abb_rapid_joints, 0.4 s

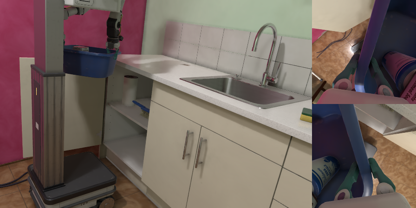R joints -36 71 7 128 8 -30 -13, 223 -5 803, 12 14 -98, 68 -73 -2, 19. L joints 42 113 -20 139 -18 -85 15, -4 239 801, 16 11 -98, 69 -72 3, 19. Torso joints 960. Camera -580 -1396 1054, 62 72 -31, 78 -61 12
T_ROB_R: MoveAbsJ [-35.6,70.8,6.9,128.1,8.5,-29.5,-13.5], vmax, fine, tool0;
T_ROB_R: g_MoveTo 18.5;
T_ROB_L: MoveAbsJ [42.0,112.9,-20.1,139.2,-17.7,-85.5,15.1], vmax, fine, tool0;
T_ROB_L: g_MoveTo 18.6;
Set_torso [960.4];

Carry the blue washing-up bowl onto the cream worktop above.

T_ROB_R: MoveAbsJ [-37.4,72.1,6.4,127.1,10.3,-30.7,-13.5], vmax, fine, tool0;
T_ROB_R: g_MoveTo 0.2;
T_ROB_L: MoveAbsJ [42.0,113.5,-18.8,138.3,-15.2,-84.6,13.6], vmax, fine, tool0;
T_ROB_L: g_MoveTo 0.1;
Set_torso [984.4];
